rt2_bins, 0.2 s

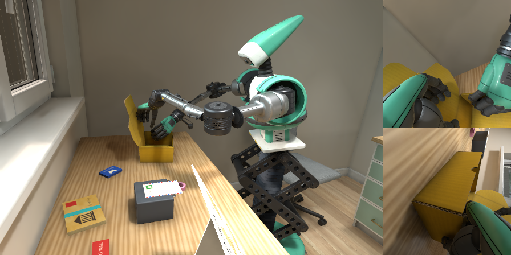R 586 -86 46, 79 -7 -61, 1 100 -10, 4, tips 11 39 121, 21 58 124, 5 58 124, -12 58 122, -28 59 110. L 609 -14 149, 14 -19 -97, -58 78 -24, 44, tips 15 -18 124, 22 -76 125, 4 -76 125, -12 -77 122, -27 -78 109. Base. Camera 413 1108 495, -1 -95 -31, -100 0 5

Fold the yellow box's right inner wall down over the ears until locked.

0 128 128 128 128 128 128 255 128 128 128 128 128 128 128 128 128 128 128 128 128 128 128 128 128 128 128 128 128 136 159 107 123 130 101 125 128 111 130 127 118 129 128 126 128 128 128 128
